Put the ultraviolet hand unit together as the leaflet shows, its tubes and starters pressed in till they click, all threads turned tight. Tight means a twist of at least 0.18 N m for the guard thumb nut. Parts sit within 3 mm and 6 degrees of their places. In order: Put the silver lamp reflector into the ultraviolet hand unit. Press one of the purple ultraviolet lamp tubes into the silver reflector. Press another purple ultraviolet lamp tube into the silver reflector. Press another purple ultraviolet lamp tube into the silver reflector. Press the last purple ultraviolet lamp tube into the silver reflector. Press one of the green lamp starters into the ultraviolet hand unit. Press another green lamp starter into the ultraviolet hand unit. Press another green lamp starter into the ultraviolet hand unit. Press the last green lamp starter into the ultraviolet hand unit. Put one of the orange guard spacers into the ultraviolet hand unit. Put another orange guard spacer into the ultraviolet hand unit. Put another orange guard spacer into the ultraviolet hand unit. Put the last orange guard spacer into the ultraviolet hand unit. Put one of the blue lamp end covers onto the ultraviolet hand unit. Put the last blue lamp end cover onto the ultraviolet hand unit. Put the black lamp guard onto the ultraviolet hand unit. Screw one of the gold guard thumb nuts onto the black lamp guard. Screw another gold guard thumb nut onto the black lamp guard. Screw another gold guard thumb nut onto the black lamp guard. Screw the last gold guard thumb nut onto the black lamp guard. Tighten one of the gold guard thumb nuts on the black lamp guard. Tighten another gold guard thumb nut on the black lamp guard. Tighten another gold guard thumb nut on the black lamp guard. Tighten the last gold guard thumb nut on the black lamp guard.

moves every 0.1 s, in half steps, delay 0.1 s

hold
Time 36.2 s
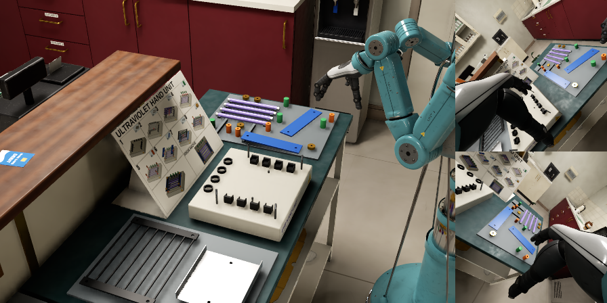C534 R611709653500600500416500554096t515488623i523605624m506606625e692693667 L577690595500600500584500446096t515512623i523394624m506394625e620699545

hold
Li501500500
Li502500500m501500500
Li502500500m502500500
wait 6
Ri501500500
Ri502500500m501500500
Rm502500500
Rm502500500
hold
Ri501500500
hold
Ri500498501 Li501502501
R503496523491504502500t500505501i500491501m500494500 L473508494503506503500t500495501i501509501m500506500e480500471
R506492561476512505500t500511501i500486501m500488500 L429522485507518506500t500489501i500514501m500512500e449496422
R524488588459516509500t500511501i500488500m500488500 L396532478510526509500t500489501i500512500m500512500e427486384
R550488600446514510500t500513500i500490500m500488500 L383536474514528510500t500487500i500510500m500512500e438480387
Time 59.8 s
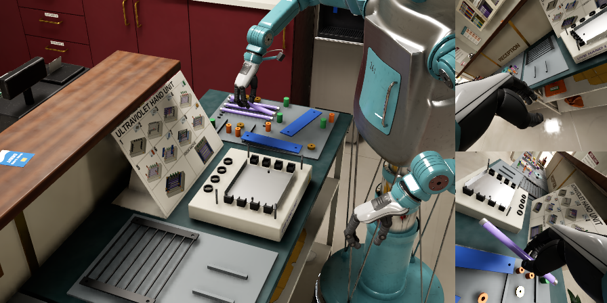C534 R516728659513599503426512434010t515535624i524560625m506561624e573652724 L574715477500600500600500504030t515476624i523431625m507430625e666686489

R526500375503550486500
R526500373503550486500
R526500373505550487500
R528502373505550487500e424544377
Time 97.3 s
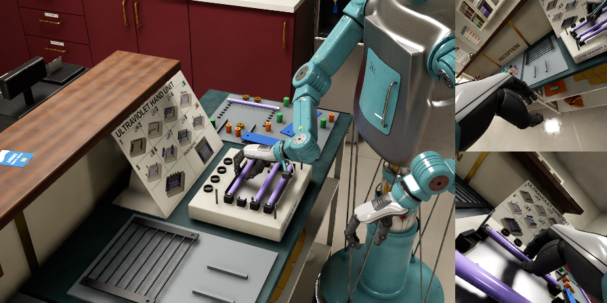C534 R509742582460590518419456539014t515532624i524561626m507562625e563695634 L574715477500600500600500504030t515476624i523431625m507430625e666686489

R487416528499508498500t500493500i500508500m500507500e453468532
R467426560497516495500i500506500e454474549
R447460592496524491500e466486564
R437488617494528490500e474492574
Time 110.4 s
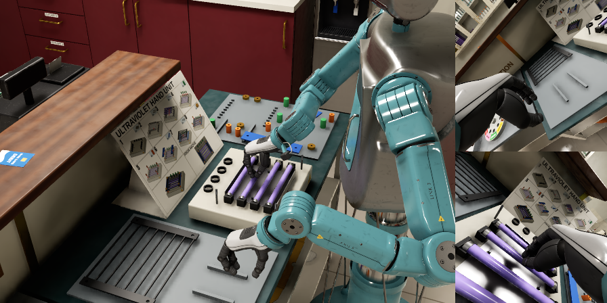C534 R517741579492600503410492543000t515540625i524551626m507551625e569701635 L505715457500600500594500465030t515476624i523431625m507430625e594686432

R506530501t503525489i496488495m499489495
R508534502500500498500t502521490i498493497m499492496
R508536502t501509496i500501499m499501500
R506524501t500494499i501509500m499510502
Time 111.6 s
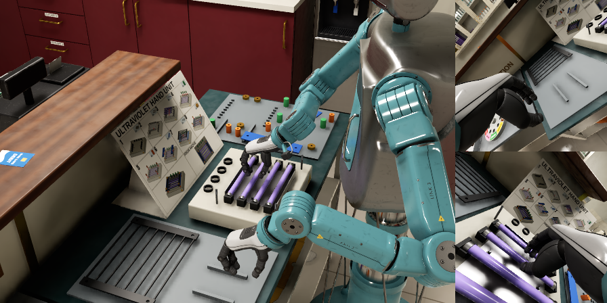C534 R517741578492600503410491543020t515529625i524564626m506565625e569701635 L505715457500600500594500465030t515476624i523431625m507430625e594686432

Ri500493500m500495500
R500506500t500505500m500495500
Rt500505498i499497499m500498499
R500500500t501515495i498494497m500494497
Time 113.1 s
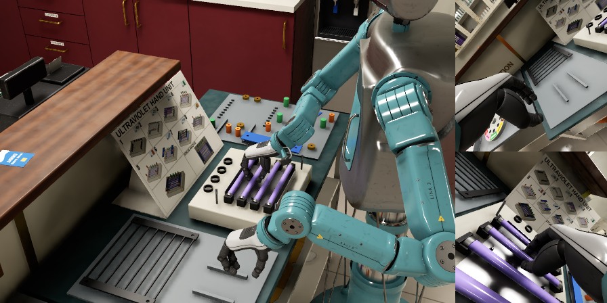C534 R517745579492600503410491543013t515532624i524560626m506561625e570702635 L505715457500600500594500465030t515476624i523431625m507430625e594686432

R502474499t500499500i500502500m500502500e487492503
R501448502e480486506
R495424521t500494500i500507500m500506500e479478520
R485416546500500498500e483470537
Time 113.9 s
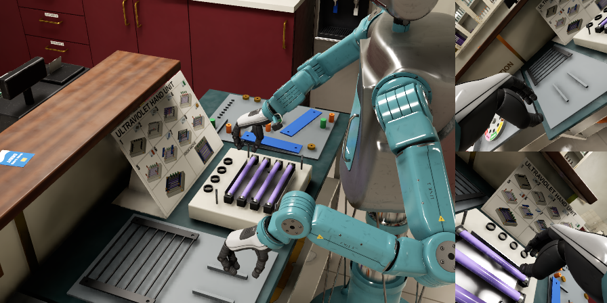C534 R511728598494600503410493542027t515526624i524568626m506568625e568693648 L505715457500600500594500465030t515476624i523431625m507430625e594686432

R459500630499500498500e543450580
R459500630499500498500
R457500630499500498500
R459500630499498498500
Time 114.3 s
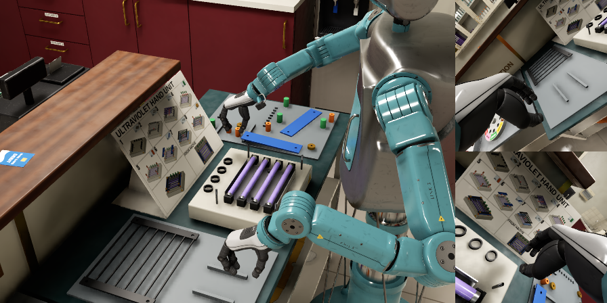C534 R502728625496600501409495542027t515526624i524569626m506568625e577683665 L505715457500600500594500465030t515476624i523431625m507430625e594686432

R459498630500498498500
R459498630500500498500
R459500630499500498500e507466522
R459502630499498498500e499470514
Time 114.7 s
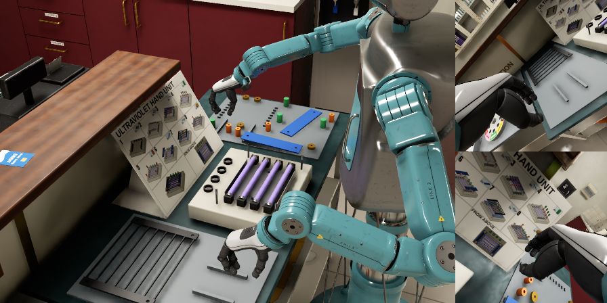C534 R493727652498600501409498541027t515526624i524569626m506568625e582675673 L505715457500600500594500465030t515476624i523431625m507430625e594686432

R460512626e489482504
R463528614500500498500e479494493
R474556582500500498500
R485578548
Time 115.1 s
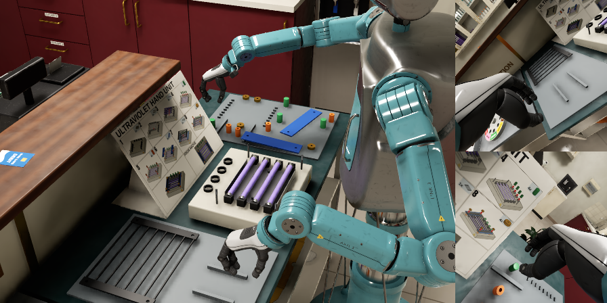C534 R485731677500600500409500540027t515526624i524569626m506568625e580671675 L505715457500600500594500465030t515476624i523431625m507430625e594686432

R495588519
R500580502
R501550496
R500520498
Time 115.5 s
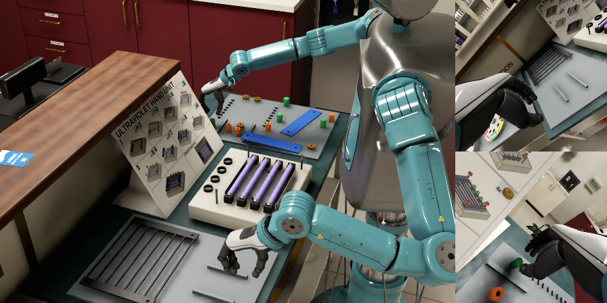C534 R484748681500600500408500540027t515526624i524569626m506568625e576677669 L505715457500600500594500465030t515476624i523431625m507430625e594686432

hold
hold
hold
R500516498
R500532498
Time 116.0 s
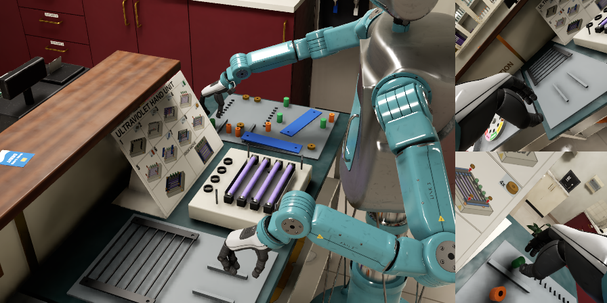C534 R484748681500600500408500540027t515526624i524569626m506568625e575678668 L505715457500600500594500465030t515476624i523431625m507430625e594686432

R500538498
R498532500t500503500i500496500m500497500
R500518500t500505500i500494500m500495500
Rt500505500i500494500m500495500
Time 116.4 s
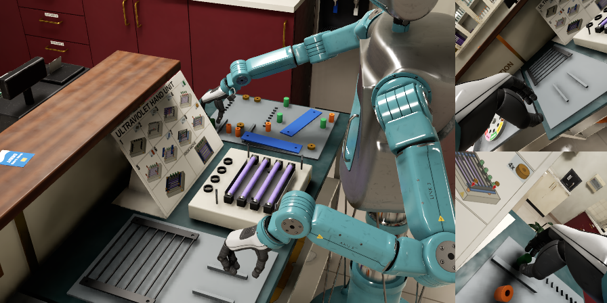C534 R484755681500600500408500540026t515526624i524568626m506568625e574681665 L505715457500600500594500465030t515476624i523431625m507430625e594686432

Rt500505500i500494500m500495500
Rt501500500i500498500m500499500
Rt501506499i500496499m500497499
Rt501512496i499494497m500495497
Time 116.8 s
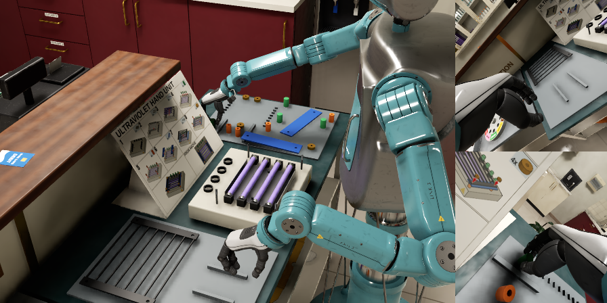C534 R484756681500600500408500540016t515531625i524561626m506563626e574681665 L505715457500600500594500465030t515476624i523431625m507430625e594686432

Rt501516495i499493497m500493497
R500498500t501514495
R500482500t501514496i498492498m499493498
R500458500
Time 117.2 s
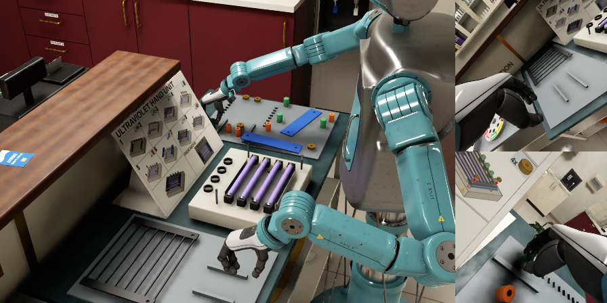C534 R484756681500600500408500540013t515533624i524561625m507562625e574681665 L505715457500600500594500465030t515476624i523431625m507430625e594686432

R498426500
R500402498m500493497
R504386484e520452538
R509386463t501513496i499493498e519454533
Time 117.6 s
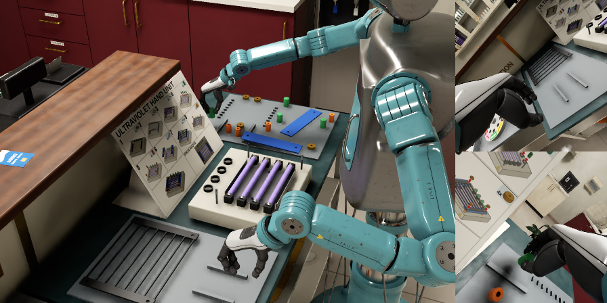C534 R484742681500600500408500540013t515533624i523560625m506561625e577676670 L505715457500600500594500465030t515476624i523431625m507430625e594686432

R516416426t501512496m500494498e516472520
R521452392m500495498
R520480373t501511497i499494498
R517496368
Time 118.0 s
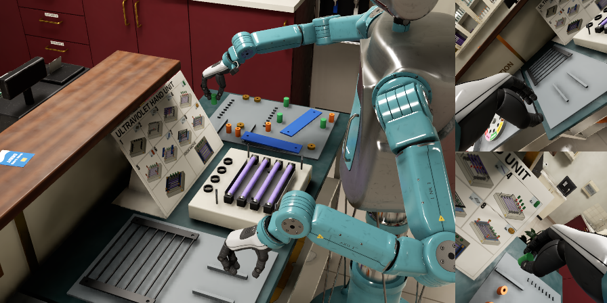C534 R487724667500600500408499540013t515533624i524560626m506561625e580670675 L505715457500600500594500465030t515476624i523431625m507430625e594686432

R509502366
R501500367
R495500365e443528447
R491500366e438524440
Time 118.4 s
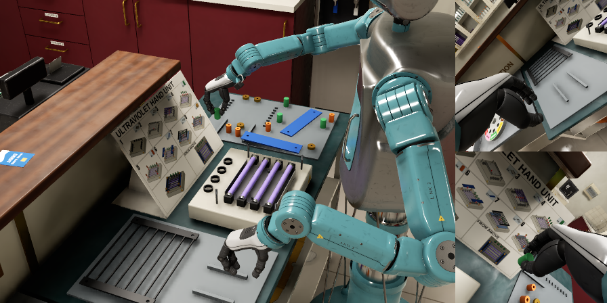C534 R489723639500600500408500540013t515532624i524560625m506561625e574676669 L505715457500600500594500465030t515476624i523431625m507430625e594686432

R488500368
R486500367
R484500367
R482500368e440512406
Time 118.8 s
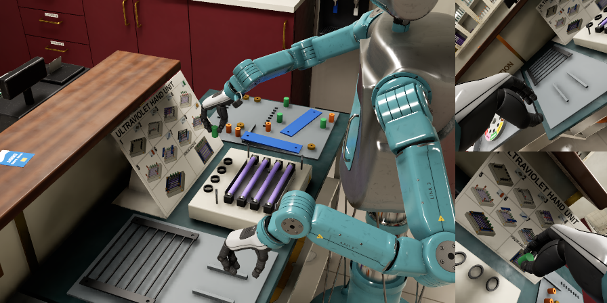C534 R487723611500600500408500540013t515532624i524560625m506561625e561682654 L505715457500600500594500465030t515476624i523431625m507430625e594686432

R482500368e445504401
R483504373e455502397
R487526392e473508407
R490550420e488514427
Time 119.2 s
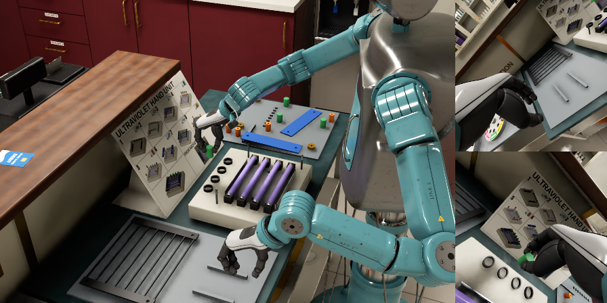C534 R484724584500600500408500540013t515532624i524560625m506561625e550683633 L505715457500600500594500465030t515476624i523431625m507430625e594686432

R496566458
R499568487
R500546500
hold
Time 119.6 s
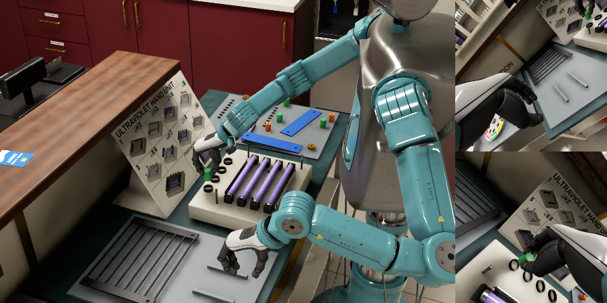C534 R482736573500600501408500540013t515532624i524560625m506561625e550687622 L505715457500600500594500465030t515476624i523431625m507430625e594686432

hold
hold
hold
R500512500t501516494i499492497m500492496
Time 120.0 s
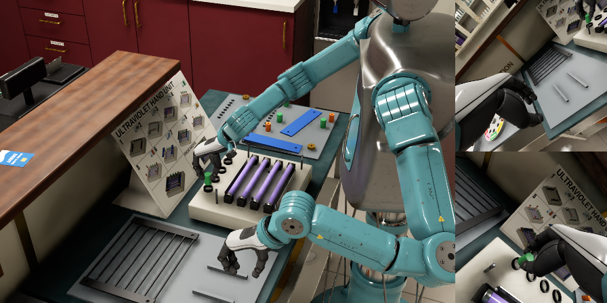C534 R482738573500600500408500540013t515532624i524560625m506561625e550688621 L505715457500600500594500465030t515476624i523431625m507430625e594686432

R500524500t501521492i499490496m500490495
R500528500t502522492i498489496
R500526500t502523491i498489496m499489495
R502524500t502524491i497488496m499488495
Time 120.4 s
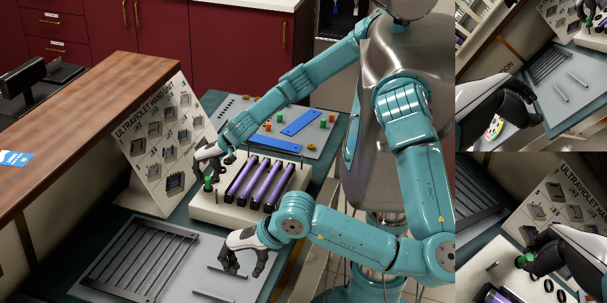C534 R482742573500600500408500540012t515533624i524560625m507561625e551689621 L505715457500600500594500465030t515476624i523431625m507430625e594686432

R504524501
R505528503t503524491
R507534504
R507538504
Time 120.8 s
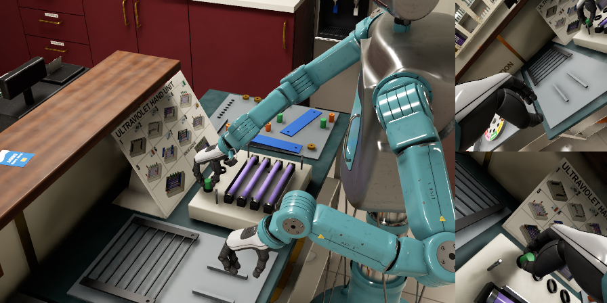C534 R482744573499600500408499540012t514533624i524559625m507561624e552690620 L506715457500600500594500465030t515476624i523431625m507430625e594686432

R507538504499500496500t504523492m499489496
hold
hold
R503524503t503522492i498489496
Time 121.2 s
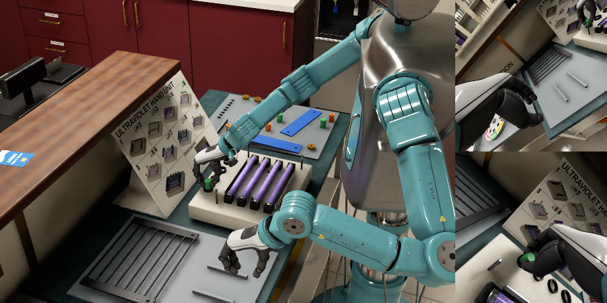C534 R482744573498600499408499540012t514533624i523559625m506561624e552690620 L506715457500600500594500465030t515476624i523431625m507430625e594686432

R501510502t503519494i499491497m500491497
R500500502t503517494e496492501
R500494500t503516495i499492497m500492497e495490503
R500494500t502515496i498493498m499493498
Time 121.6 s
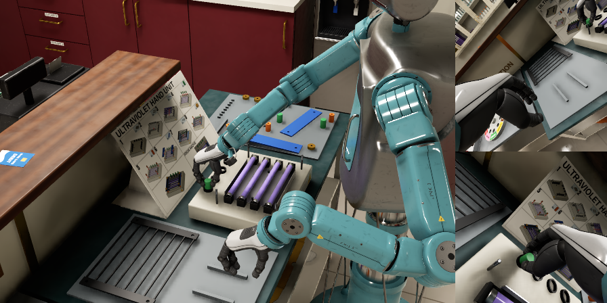C534 R482744573500600499408500540012t514533624i524559625m507561625e552690620 L505715457500600500594500465030t515476624i523431625m507430625e594686432

Rt502514496
Rt502513496i498494498m499494498
R500496500t501511497
Rt501509497i499495498m500495498
Rt501505499i500497499m500498499
R500498500t500501500i500500501m500499500
Rt500499500i500501500m500501500
R500500500t500499500i500502500m500502500
R502488500t500498499i500502499m500502499
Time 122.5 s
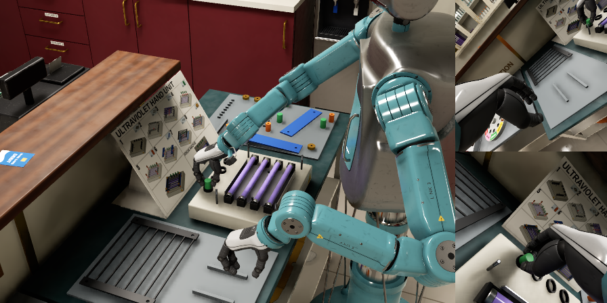C534 R482743573500600499408500540015t514531625i524561626m506562626e551689621 L505715457500600500594500465030t515476624i523431625m507430625e594686432

R502464500t500498500i500503500m500503500
R505438512500502500500t500496500i500505500m500504500
R515422530500506500500t501496500i500506500m500504500
R531432559500512500500
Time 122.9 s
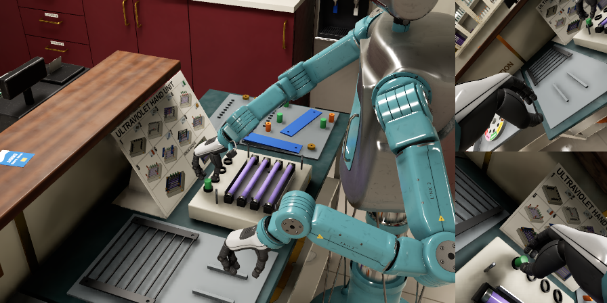C534 R483736574500600499409500540021t514528624i524564626m506565625e550688623 L505715457500600500594500465030t515476624i523431625m507430625e594686432

R551466590500520498500e527500578
R562492609500524498500e542508590
R565502616500526498500e554510591
R565504616500526498500e562506587
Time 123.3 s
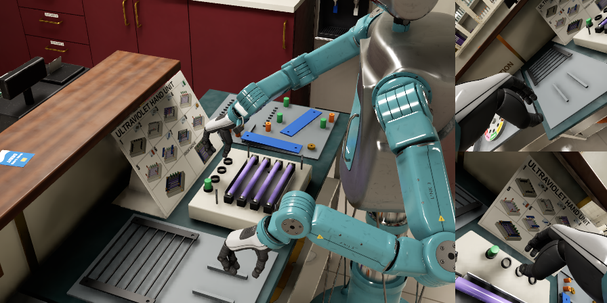C534 R492727590500600499414500551028t515526624i524569625m506568625e555687638 L505715457500600500594500465030t515476624i523431625m507430625e594686432

R565502618500526498500e568498584
R566502619502526499500m501500500e571492583
R565502616502526500500e574486579
R565502616500526498500
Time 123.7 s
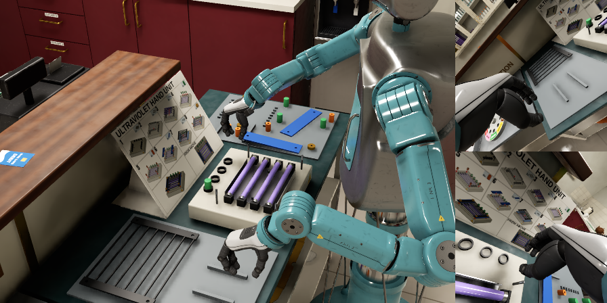C534 R505727615500600499425500566028t515526624i524569625m506568625e569687656 L505715457500600500594500465030t515476624i523431625m507430625e594686432

R563502616500526498500
R563500616500526498500
R564500614500524498500
R565500616500524500500e585438557
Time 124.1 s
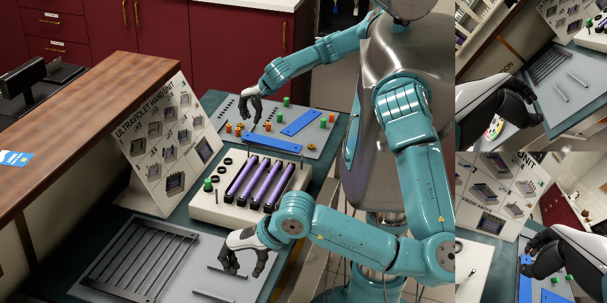C534 R518727639500600499439500579028t515525624i524569625m507568625e586682671 L505715457500600500594500465030t515476624i523431625m507430625e594686432

R565502616502526500500e580426552
R563500616502526500500
R564500614500526498500
R562508611500524498500
